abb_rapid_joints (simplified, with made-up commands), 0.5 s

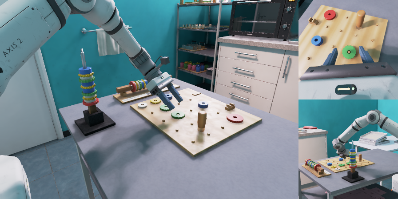R joints -29 54 77 -50 66 -54, 688 165 65, 26 -65 -71, -93 -37 -1, 63. Torso joints 443. Base. Camera 227 -328 389, 51 75 -42, 81 -58 -4
MoveAbsJ [-28.7,53.8,77.5,-50.1,66.1,-54.3], v10, fine, tool0;
g_MoveTo 63.5;
Set_torso [443.2];
Set_base [0.0,0.0,0.0];

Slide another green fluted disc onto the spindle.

MoveAbsJ [-28.0,55.1,77.9,-51.1,64.5,-53.1], v40, fine, tool0;
Set_base [0.2,0.0,0.0];
